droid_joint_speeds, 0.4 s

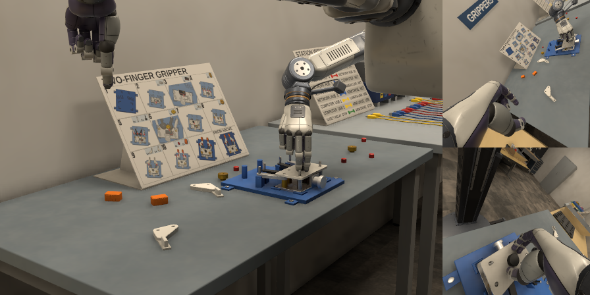R joints 71 39 -101 103 107 -56 -74, 384 -73 865, 0 0 -100, -58 81 0, 36, tips 15 21 125, 24 72 126, 6 72 126, -10 41 65, -21 40 59. L joints 82 115 -74 112 120 -68 -41, 338 502 1129, 0 -1 -100, -82 58 0, 17, tips 15 -25 124, 15 -70 126, 7 -44 74, -10 -40 66, -22 -39 59. Torso joints 758. Base. Camera -401 1024 1233, 67 -70 -24, -72 -69 -2

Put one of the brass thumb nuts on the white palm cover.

[0.07, 0.07, 0.05, 0.09, 0.05, -0.08, 0.04, 0.63, 0.000, 0.000, 0.000, 0.000, 0.000, 0.000, 0.000, 0.000, 0.000, 0.000, 0.000, 0.000, -0.001, -0.003, 0.002, 0.00, 0.00, 0.00, 0.00, 0.00, 0.00, 0.00, 0.82, 0.000, 0.000, 0.000, 0.000, 0.000, 0.000, 0.000, 0.000, 0.000, 0.000, 0.000, 0.000, 0.000, 0.000, 0.000, 0.000, 0.000, 0.000, 0.000]
